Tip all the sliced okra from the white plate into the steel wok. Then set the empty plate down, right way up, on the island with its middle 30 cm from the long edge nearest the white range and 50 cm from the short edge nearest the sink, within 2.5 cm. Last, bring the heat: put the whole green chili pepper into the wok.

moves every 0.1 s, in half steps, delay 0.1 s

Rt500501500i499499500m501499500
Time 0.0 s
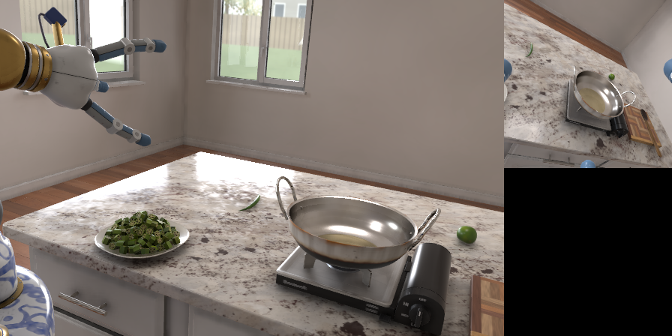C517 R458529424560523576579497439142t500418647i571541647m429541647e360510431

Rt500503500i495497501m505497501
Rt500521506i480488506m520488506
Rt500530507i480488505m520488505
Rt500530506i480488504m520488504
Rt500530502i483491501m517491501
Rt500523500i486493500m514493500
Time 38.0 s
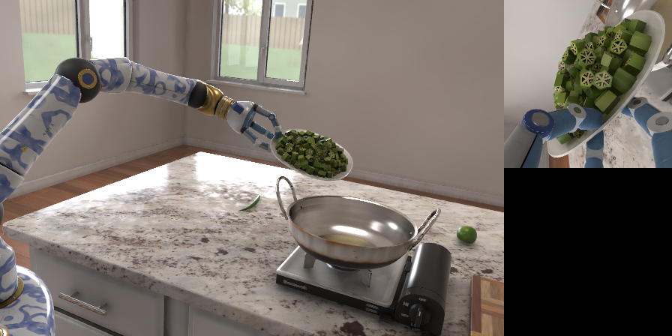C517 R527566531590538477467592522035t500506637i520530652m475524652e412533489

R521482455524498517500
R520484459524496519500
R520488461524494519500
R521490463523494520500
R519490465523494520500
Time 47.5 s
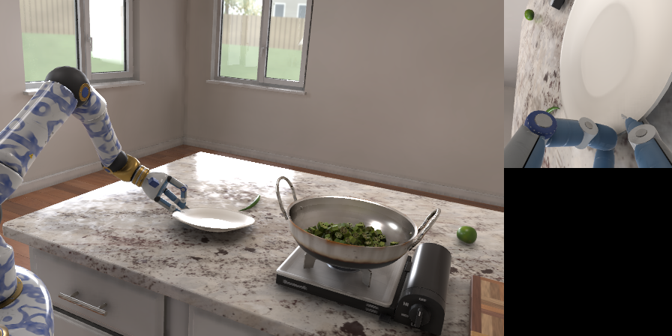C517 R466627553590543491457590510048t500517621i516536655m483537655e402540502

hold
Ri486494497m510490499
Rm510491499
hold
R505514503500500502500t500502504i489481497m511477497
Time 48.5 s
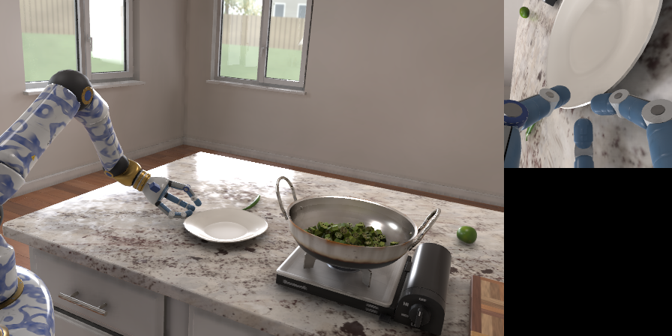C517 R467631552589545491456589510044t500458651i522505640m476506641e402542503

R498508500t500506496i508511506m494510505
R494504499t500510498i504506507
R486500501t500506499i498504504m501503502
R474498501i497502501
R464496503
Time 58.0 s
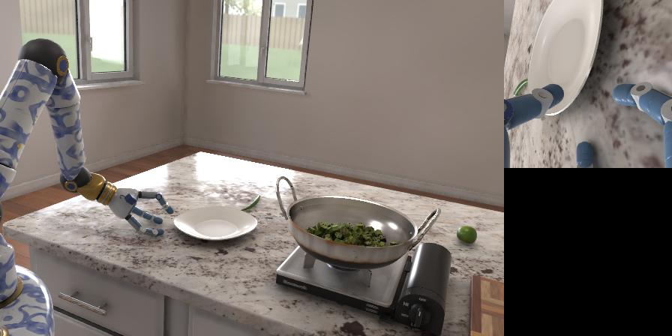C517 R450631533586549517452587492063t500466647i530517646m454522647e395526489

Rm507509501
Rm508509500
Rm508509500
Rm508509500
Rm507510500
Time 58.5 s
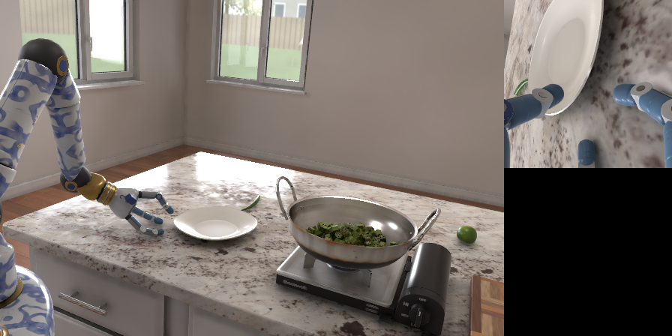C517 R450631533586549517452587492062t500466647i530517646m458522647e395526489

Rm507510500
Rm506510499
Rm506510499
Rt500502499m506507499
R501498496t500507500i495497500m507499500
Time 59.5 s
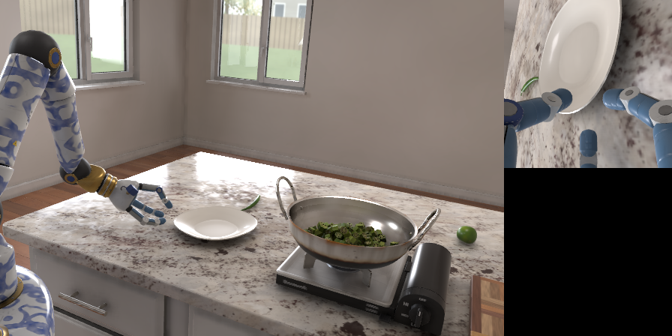C517 R450624533585549521453587488038t500475647i521512646m473516647e393522484

R560448545498472500500t500509496i488493495m509495496
R578460561498466500500t500501500i499500500m503498500
R593472573500462500500t500498501i502501501
R598480580500458500500m501499502e560516496
R603490581500454502500
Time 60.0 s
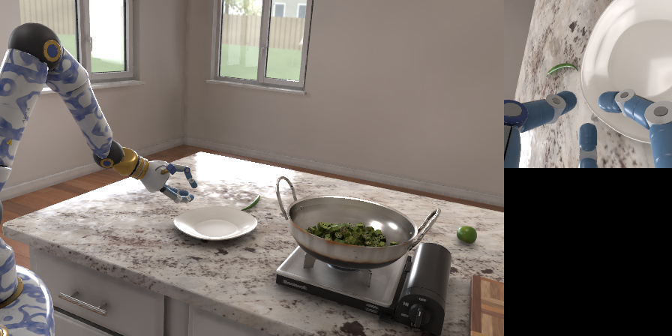C517 R471613551574550545458587473030t500477647i519511646m479512647e400519476

R603498581500450502500e606538488
R600506579498448502500e641556469
R602510579500450500500e670584442
R604508576502452500500e670612436
R601508573504454501500
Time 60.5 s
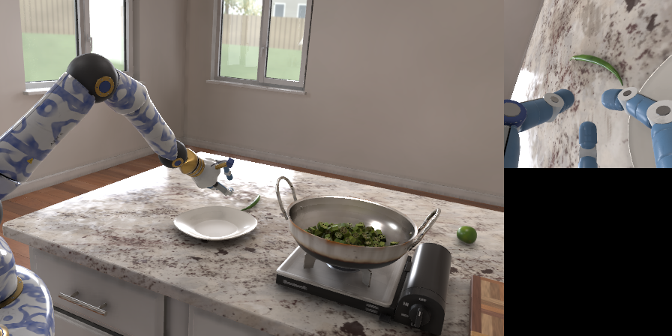C517 R496616573548552570472585456030t500477647i520512647m480511647e434536469

R586514562504458501500
R570522551504466501500
R551520536504476501500e539584522
R532516524502484502500
R515508515502490500500
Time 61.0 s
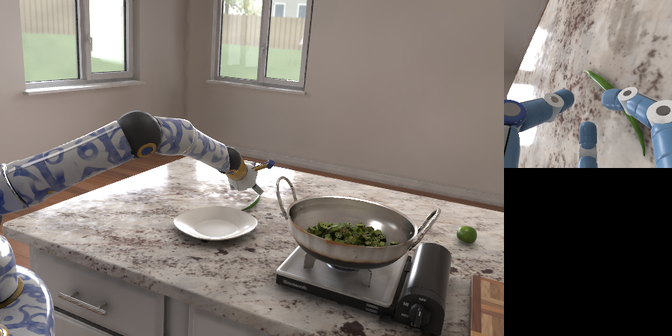C517 R512620585527552581483585450030t500477647i520512647m480511647e448559473

hold
R500500502
hold
hold
R501506504
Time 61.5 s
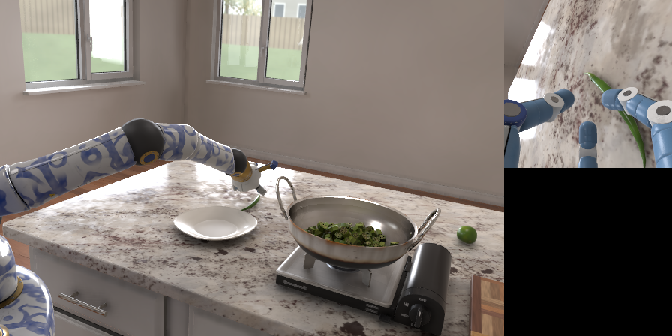C517 R512620586526552582485586451030t500477647i520512647m480511647e449561473

R502514512
R505526523
R507538533e490538549
R507546535500502500500
R507542533
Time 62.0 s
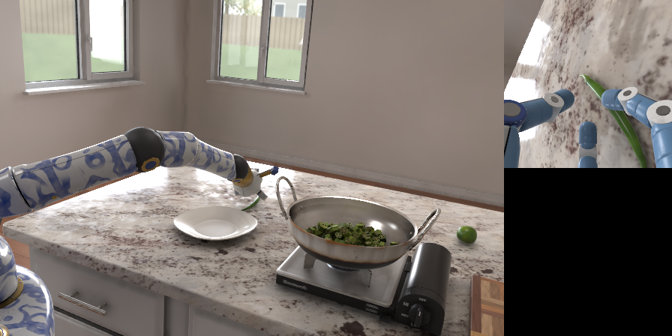C517 R514628592525552582484585450030t500477647i520512647m480511647e448569482

R506538521
R503532514e494530522
R501524506e497518513
R501514504e496510511
R500508502
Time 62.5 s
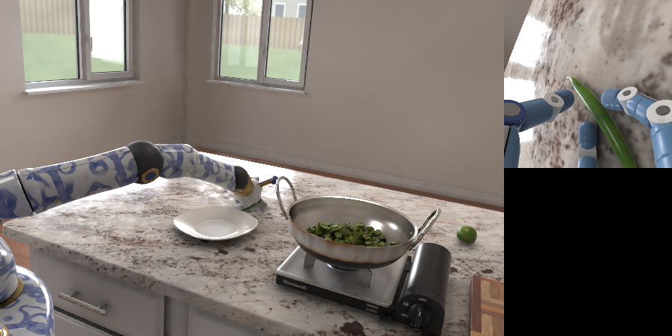C517 R515635595526552582484586451029t500477647i520510646m480510646e446576487

R500506502m500502500
hold
Ri500503501m500504501
Rt500504500i496500501m504500501
Rt500508500i489496500m511497500
hold
Ri494498500m507499500
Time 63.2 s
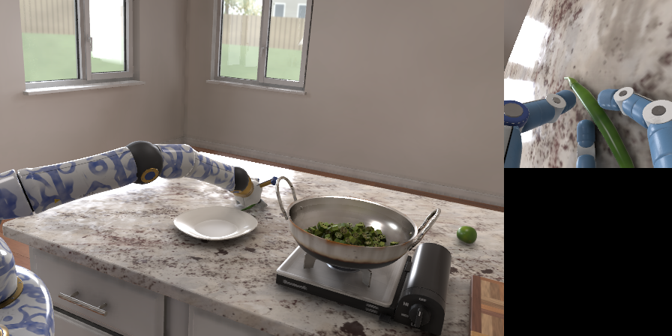C517 R515635595526552581484586451022t500480647i517508647m483508647e446576487

Ri498502501m502503501
Ri498503501m502504501
Rm501504501
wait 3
R500500500
R500498500
R500496500
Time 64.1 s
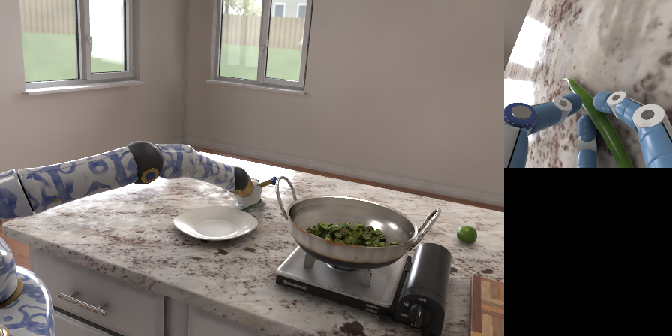C517 R515635595526552581484586451015t500485647i513507649m486508649e446576487

R498494500e495492505
R498490500i496499499m504500499e495490505
R500482498i494498499m506498499e496486501
R498466490i492497499m508496499
R494448483m509496499
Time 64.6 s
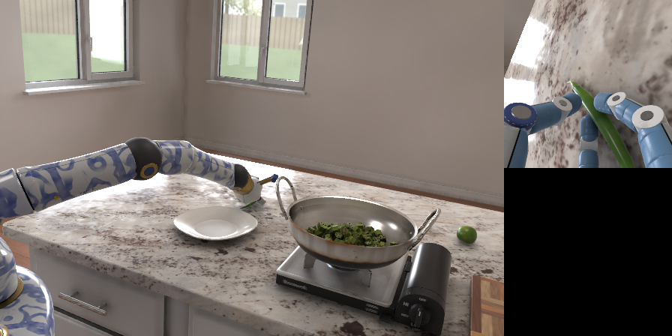C517 R514632595526552581484586451015t500485647i512508649m486509649e445574487

R490434473i492498498m509497498
R490430469
R492442473
R494462483
R496482493
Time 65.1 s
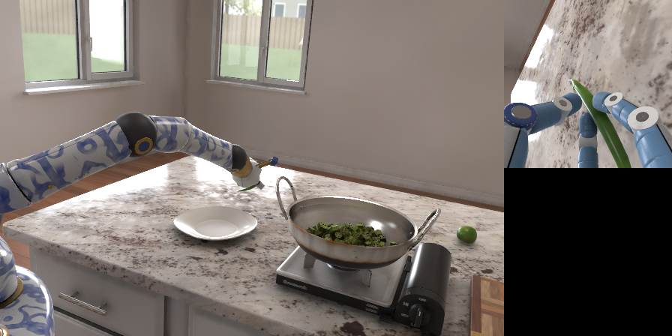C517 R512616588527551582484586451013t500485647i512507650m488507651e443558480

hold
hold
hold
R503492493
R507484486500502500500
R513470475498506502500
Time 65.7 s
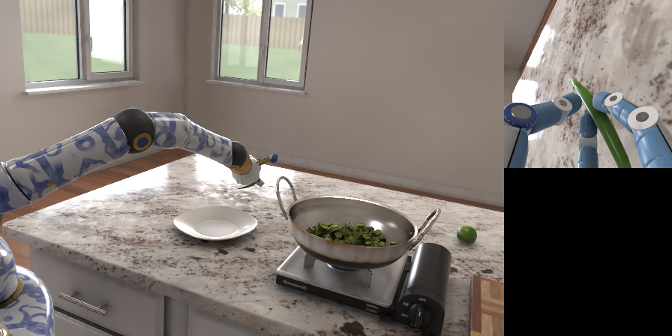C517 R513615587526552581484586451013t500485647i512507650m488507651e443556479

R516456468498508502500
R522440457498510502500
R527430443496514503500
R531418434495516503500
R532410430495516503500
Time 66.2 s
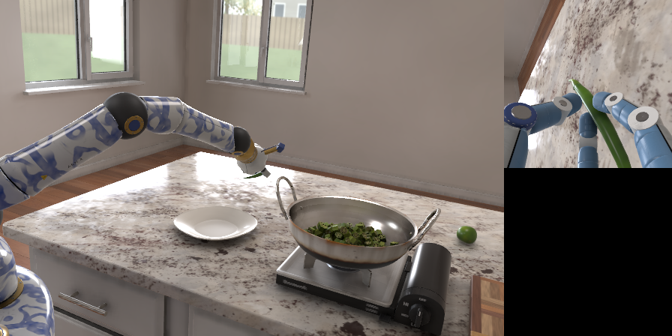C517 R518601576533554578478584451013t500485647i512507650m488507651e438544475

R536406427495518503500
R537410425495518505500e476462481
R539420422495518505500e483470479
R544432415495520505500e485478487
R545448413495522503500e486484493
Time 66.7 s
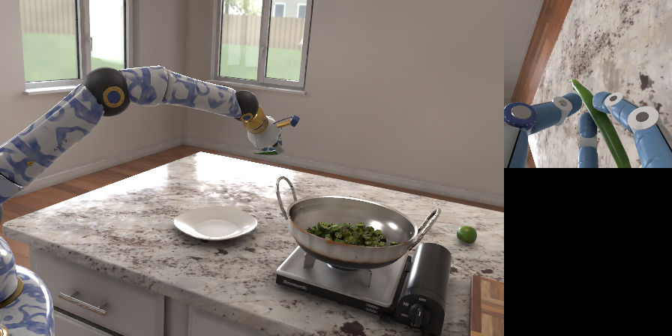C517 R527580559541557571468582452013t500485647i512507650m488507651e433536471

R546462409493524504500
R551480401493524506500
R554494397493524506500
R556504394493526506500
R555508392493528506500
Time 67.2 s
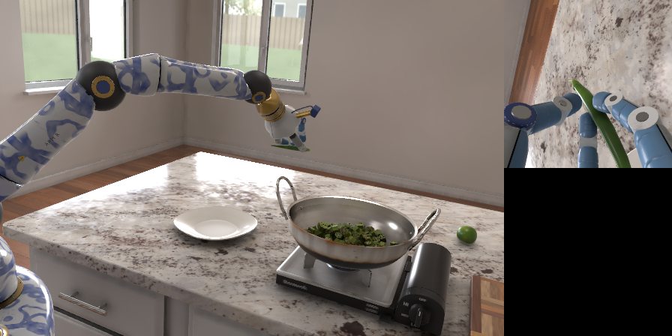C517 R542572530553564556454577456013t500485647i512507651m488507651e432534467

R555508392493528506500
R555510392493526506500
R551518403495524505500
R545526413495522503500
R538538427495518503500
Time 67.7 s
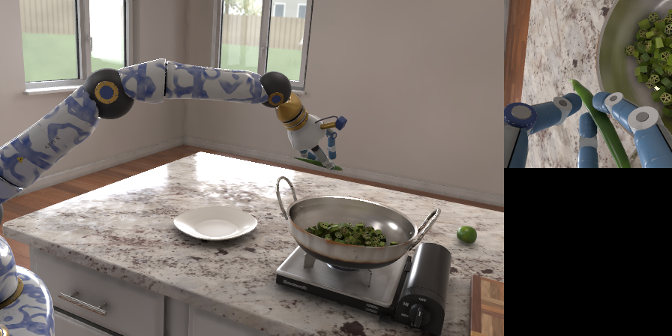C517 R556576503561569540441572465013t500485647i512507651m488507651e438538463

R532546436495516503500
R527560452496512503500
R519570465498510500500
R513574475498508500500
R508572480
